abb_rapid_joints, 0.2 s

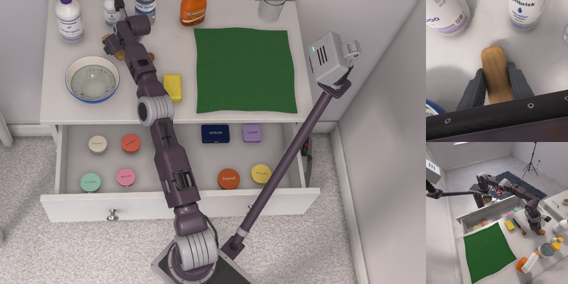R joints 32 73 20 22 -10 59 -20, 718 -329 975, 48 -6 -88, -13 -99 0, 35. Camera -34 312 2328, 22 -40 -89, -75 -65 11
MoveAbsJ [31.6,72.7,20.3,22.2,-10.0,58.9,-19.7], vmax, fine, tool0;
g_MoveTo 35.1;

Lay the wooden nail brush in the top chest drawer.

MoveAbsJ [32.1,65.8,16.6,32.4,-7.6,55.7,-18.0], vmax, fine, tool0;
g_MoveTo 25.1;
